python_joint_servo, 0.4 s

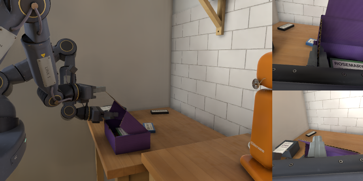R joints -19 43 12 130 2 -69 154, 489 59 253, 86 51 -6, 51 -86 -1, 0. L joints 7 60 7 122 4 -85 155, 563 169 102, 99 6 -16, 7 -100 3, 2. Torso joints 583. Base. Camera 376 -783 403, 29 94 -19, 95 -30 -1
right.servo_j([-0.335, 0.745, 0.213, 2.261, 0.043, -1.197, 2.690])
right.gripper.move(0.000)
left.servo_j([0.123, 1.052, 0.122, 2.129, 0.064, -1.482, 2.711])
left.gripper.move(0.002)
torso.move(0.583)
base.move(0.000, 0.000, 0.000)

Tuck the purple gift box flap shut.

right.servo_j([-0.215, 0.869, 0.249, 2.145, -0.184, -1.150, 2.693])
left.servo_j([0.123, 1.049, 0.121, 2.129, 0.068, -1.462, 2.707])
left.gripper.move(0.000)
